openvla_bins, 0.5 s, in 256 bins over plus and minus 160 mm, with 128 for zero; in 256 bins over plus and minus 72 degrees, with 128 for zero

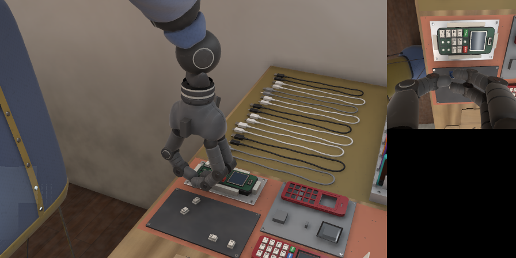R 6 102 860, -1 88 47, 86 25 -45, 0, tips 0 -12 159, 15 12 161, -15 8 159. Camera 573, 1 -86 -52

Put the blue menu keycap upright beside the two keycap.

167 117 159 126 134 139 0 128 128 128 128 128 128 128 128 128
